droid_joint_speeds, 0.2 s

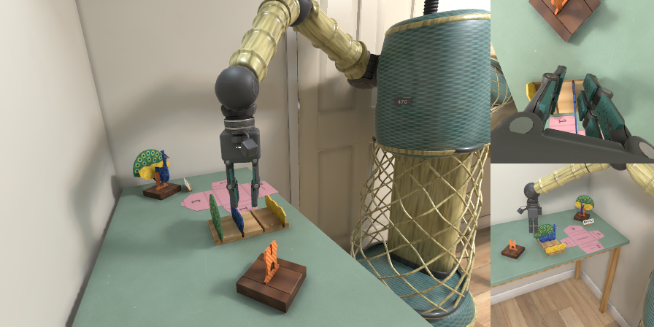R joints 117 0 28 66 -30 -57 -20, 922 -6 137, 1 -1 -100, 77 -64 1, 30. Torso joints 641. Camera 1228 439 373, -55 -78 -29, -80 59 -8

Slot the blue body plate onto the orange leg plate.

[0.04, 0.29, 0.04, 0.33, -0.23, 0.15, -0.72, 0.73, 0.000]
